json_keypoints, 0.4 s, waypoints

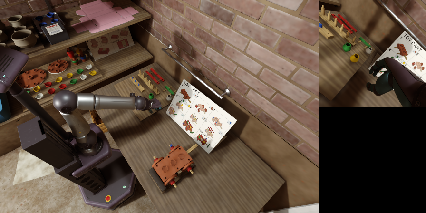R 511 -55 928, 3 1 -100, 98 17 3, 26, tips 15 26 125, 24 67 125, 7 67 125, -10 40 66, -22 40 59. Base. Camera 169 -610 1865, 34 48 -81, 81 -58 -1
{"arm": {"points": [507.7, -56.7, 1048.4, 488.1, -59.1, 927.8, 533.6, -51.2, 929.1], "thumb": [15.1, 26.0, 124.6], "index": [23.7, 67.3, 125.2], "middle": [6.7, 67.1, 125.0], "ring": [-10.1, 40.3, 65.6], "little": [-21.7, 39.5, 59.4]}, "base": [0.0, 0.0, 0.000]}

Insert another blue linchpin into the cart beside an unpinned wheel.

{"arm": {"points": [542.7, 99.2, 1028.7, 522.0, 97.5, 908.3, 568.0, 102.0, 909.2], "index": [23.7, 67.4, 125.2], "ring": [-10.1, 40.3, 65.2], "little": [-21.3, 39.6, 58.6]}, "base": [0.0, 0.1, 0.000]}
